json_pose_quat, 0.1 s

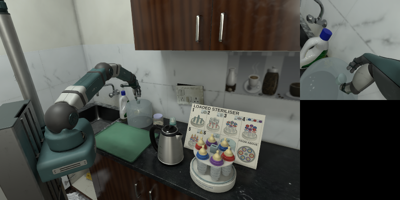R 549 621 236, 6 5 -100, 62 78 8, 45, tips 15 17 125, 24 77 125, 7 77 126. Base. Camera 164 -662 752, 33 86 -38, 92 -38 -7
{"arm": {"position": [0.549, 0.621, 0.236], "rotation": [0.020, 0.327, 0.944, 0.035], "gripper": 0.045, "thumb": [0.015, 0.017, 0.125], "index": [0.024, 0.077, 0.125], "middle": [0.007, 0.077, 0.126]}, "base": [0.000, 0.000, 0.000]}

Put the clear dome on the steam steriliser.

{"arm": {"position": [0.548, 0.625, 0.231], "rotation": [0.020, 0.325, 0.945, 0.038]}}
